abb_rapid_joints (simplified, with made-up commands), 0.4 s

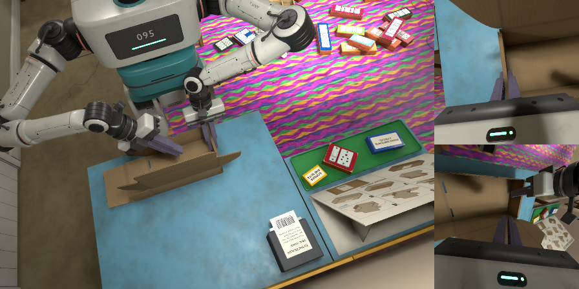R joints 77 46 -76 125 -98 63 -97, 403 -22 151, 18 56 -81, 4 82 58, 7. L joints 105 23 -124 134 -122 69 -60, 363 92 37, 37 -1 -93, 0 -100 2, 9. Torso joints 340. Base. Camera 811 48 917, -45 6 -89, 30 95 -9
T_ROB_R: MoveAbsJ [77.0,46.5,-76.3,125.4,-98.3,62.6,-96.6], v10, fine, tool0;
T_ROB_R: g_MoveTo 6.9;
T_ROB_L: MoveAbsJ [105.0,22.8,-124.1,134.1,-122.2,68.8,-60.1], v10, fine, tool0;
T_ROB_L: g_MoveTo 8.9;
Set_torso [339.7];
Set_base [0.0,0.0,0.0];

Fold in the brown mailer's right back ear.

T_ROB_R: MoveAbsJ [79.2,64.0,-73.4,127.9,-89.2,65.2,-104.1], v300, fine, tool0;
T_ROB_R: g_MoveTo 3.9;
T_ROB_L: MoveAbsJ [104.6,22.8,-124.4,134.0,-122.9,68.7,-59.9], v10, fine, tool0;
T_ROB_L: g_MoveTo 6.8;
Set_torso [341.0];
